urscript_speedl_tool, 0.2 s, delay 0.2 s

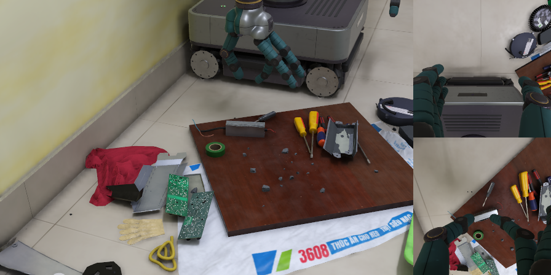R 118 749 1612, 2 100 4, 88 0 -47, 43, tips 0 -37 232, 37 164 206, 0 34 235, -37 164 206. L 684 625 1958, 0 100 0, -39 0 -92, 202, tips 0 120 232, 37 -117 234, 0 -117 234, -37 -117 234. Camera 963, -1 52 85, 100 3 0

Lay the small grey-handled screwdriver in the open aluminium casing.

speedl(in_tool([0.029, 0.007, 0.062, -0.12, 0.03, 1.61]), a=5) # right
rq_move(202) # right
set_thumb([0.000, 0.000, 0.000]) # right
set_index([0.000, 0.000, 0.000]) # right
set_middle([0.000, 0.000, 0.000]) # right
set_ring([0.000, 0.000, 0.000]) # right
speedl(in_tool([0.000, 0.000, 0.000, 0.00, 0.00, 0.00]), a=5) # left
rq_move(0) # left
set_thumb([0.000, 0.000, 0.000]) # left
set_index([0.000, 0.000, 0.000]) # left
set_middle([0.000, 0.000, 0.000]) # left
set_ring([0.000, 0.000, 0.000]) # left
